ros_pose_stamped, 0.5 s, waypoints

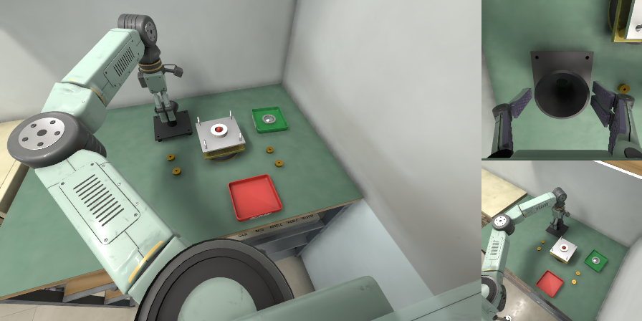R 850 84 87, 0 0 -100, -100 -4 0, 100. Base. Head -15 52. Camera 229 -20 520, 60 -16 -79, -26 -96 0
pose: {position: {x: 0.8496, y: 0.0836, z: 0.0875}, orientation: {x: -0.721, y: 0.693, z: 0.000, w: 0.000}}
gripper: {position: 0.1004}
base: {forward: 0.0000, left: 0.0000, turn_left: 0.000}
head: {pan: -0.266, tilt: 0.905}

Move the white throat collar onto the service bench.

pose: {position: {x: 0.8171, y: 0.0506, z: 0.1420}, orientation: {x: -0.722, y: 0.692, z: -0.001, w: 0.000}}
gripper: {position: 0.0741}
base: {forward: -0.0001, left: 0.0000, turn_left: 0.000}
